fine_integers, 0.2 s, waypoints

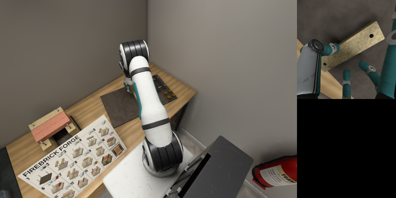R 607 -299 81, -4 -11 -99, 24 96 -12, 57, tips 0 -37 147, 113 -37 129, 21 29 146, -21 30 146, -113 -36 129. Base. Camera -4 132 900, 43 -43 -80, -70 -71 0
60671,-29930,8148,-3867,-30904,1816,5726,0,-3672,14675,11332,-3674,12861,2143,2933,14641,-2128,3008,14637,-11250,-3639,12909,0,0,0

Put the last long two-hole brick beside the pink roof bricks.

60623,-30579,7626,-4215,-30894,1898,5775,0,-3695,14682,11379,-3685,12899,2172,2956,14651,-2155,3032,14646,-11260,-3634,12901,0,6,-1
